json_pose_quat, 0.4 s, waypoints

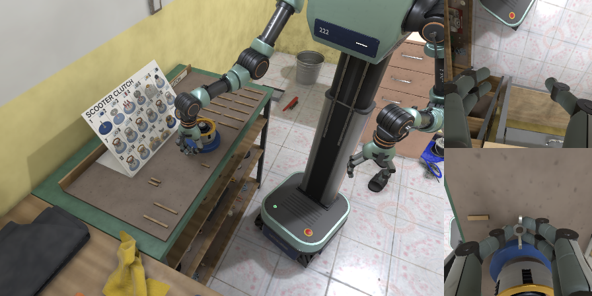R 583 -287 62, 2 -3 -100, 37 -93 4, 10, tips 0 -14 144, 12 13 146, -12 12 146. L 289 278 159, 0 -1 -100, -51 86 -1, 78, tips 0 48 145, 12 -47 147, -12 -47 147. Base. Camera 1072 423 940, -48 -51 -71, -72 69 -1
{"right": {"position": [0.583, -0.287, 0.062], "rotation": [0.018, 0.982, 0.187, 0.005], "gripper": 0.010, "thumb": [0.000, -0.014, 0.144], "index": [0.012, 0.013, 0.146], "middle": [-0.012, 0.012, 0.146]}, "left": {"position": [0.289, 0.278, 0.159], "rotation": [0.001, -0.264, 0.965, -0.003], "gripper": 0.078, "thumb": [0.000, 0.048, 0.145], "index": [0.012, -0.047, 0.147], "middle": [-0.012, -0.047, 0.147]}, "base": [0.000, 0.000, 0.000]}

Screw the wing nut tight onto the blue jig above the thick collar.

{"right": {"position": [0.525, -0.313, 0.132], "rotation": [0.018, 0.965, 0.260, 0.005], "gripper": 0.000, "thumb": [0.000, -0.003, 0.140], "index": [0.012, 0.004, 0.143], "middle": [-0.012, 0.004, 0.143]}, "left": {"position": [0.288, 0.277, 0.159], "rotation": [0.001, -0.264, 0.965, -0.002], "gripper": 0.079, "index": [0.012, -0.048, 0.147], "middle": [-0.012, -0.048, 0.147]}}
